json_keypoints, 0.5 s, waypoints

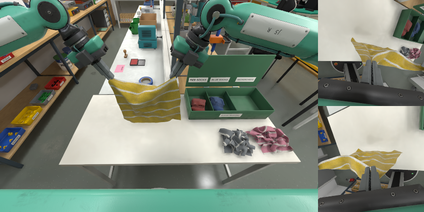R 518 -55 364, 0 42 -91, 0 -91 -42, 2. L 515 183 365, 0 -42 -91, 8 -90 42, 2. Base. Head 0 49. Camera 134 0 631, 66 0 -75, 0 -100 0
{"right": {"points": [517.2, -105.9, 472.9, 517.5, -45.1, 368.8, 517.5, -64.9, 359.6]}, "left": {"points": [515.1, 233.9, 473.6, 515.8, 173.4, 369.4, 514.0, 192.9, 360.3]}, "base": [0.0, 0.0, 0.000], "head": [-0.001, 0.849]}

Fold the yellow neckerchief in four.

{"right": {"points": [517.5, -107.3, 473.1, 517.8, -45.3, 369.6, 517.8, -67.4, 359.2]}, "left": {"points": [514.8, 232.8, 473.7, 515.4, 172.9, 369.2, 513.8, 191.0, 360.8]}, "base": [0.0, -0.2, -0.001]}
